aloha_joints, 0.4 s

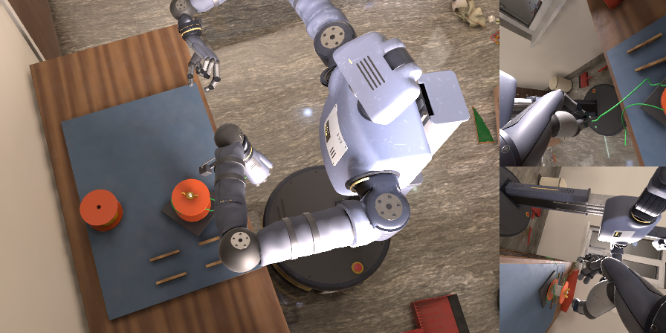R joints 64 77 -75 93 -28 83 15, 437 -287 1010, 40 75 -53, -86 51 8, 37, tips 15 21 124, 24 72 126, 6 73 126, -10 40 66, -22 39 60. L joints 95 10 -104 108 -65 86 32, 322 -12 950, -7 -33 -94, 57 -79 24, 0, tips 16 -47 124, 25 -50 126, 7 -47 126, -10 -43 56, -22 -41 51. Torso joints 714. Base. Camera 429 506 2355, -7 -36 -93, -99 15 1
[1.658, 0.177, -1.818, 1.878, -1.127, 1.507, 0.561, 0.00, 0.016, -0.047, 0.124, 0.025, -0.050, 0.126, 0.007, -0.047, 0.126, -0.010, -0.043, 0.056, -0.022, -0.041, 0.051, 1.116, 1.344, -1.317, 1.619, -0.482, 1.452, 0.270, 0.38, 0.015, 0.021, 0.124, 0.024, 0.072, 0.126, 0.006, 0.073, 0.126, -0.010, 0.040, 0.066, -0.022, 0.039, 0.060, 0.714, 0.000, 0.000, 0.000]

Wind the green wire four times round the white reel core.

[1.605, 0.105, -1.769, 1.688, -1.062, 1.418, 0.701, 0.00, 0.017, -0.067, 0.115, 0.021, -0.039, 0.121, 0.005, -0.037, 0.120, -0.011, -0.043, 0.056, -0.021, -0.041, 0.052, 1.116, 1.344, -1.317, 1.619, -0.482, 1.452, 0.270, 0.38, 0.015, 0.021, 0.124, 0.024, 0.073, 0.125, 0.006, 0.073, 0.125, -0.010, 0.040, 0.066, -0.021, 0.040, 0.059, 0.714, 0.000, 0.000, 0.000]
